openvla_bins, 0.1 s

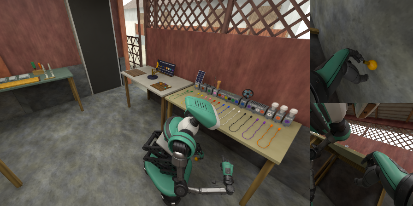R 539 462 1111, 20 -12 97, 7 -99 -14, 36, tips 15 11 124, 15 82 125, 6 43 75, -10 40 66, -21 39 59. L 568 700 1813, -12 49 86, -72 -65 27, 50, tips 15 -14 124, 24 -79 126, 6 -79 125, -10 -40 66, -21 -39 60. Base. Camera 1659, -1 -85 -53

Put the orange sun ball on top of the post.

128 128 128 128 128 128 96 128 128 128 128 128 128 128 128 128 128 128 128 128 128 128 128 128 128 128 128 128 133 128 128 128 128 128 128 128 128 128 128 128 128 128 128 128 133 128 128
